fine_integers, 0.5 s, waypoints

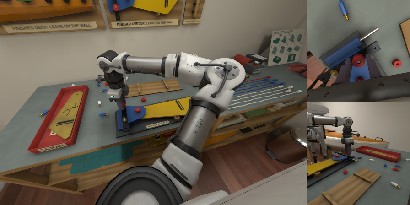R 651 24 87, 0 0 -100, 93 -36 0, 35. Base. Camera 248 -23 475, 68 -20 -71, -29 -96 0
65051,2376,8689,25888,17770,-19,3495,0,0,0

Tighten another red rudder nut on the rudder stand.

65060,2380,8731,21671,22722,-2,3775,-3,0,-2
